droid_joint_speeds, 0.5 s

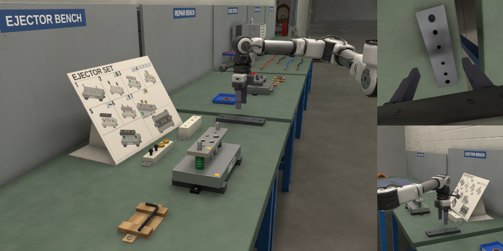R joints 60 96 -84 105 -82 95 35, 721 -56 80, -1 0 -100, 19 -98 0, 76. Torso joints 612. Base. Camera 158 1130 435, 54 -78 -32, -83 -56 -2

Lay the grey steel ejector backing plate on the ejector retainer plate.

[0.01, -0.10, -0.13, 0.02, -0.13, -0.10, -0.01, 0.31, 0.000, 0.000, 0.000, 0.000]
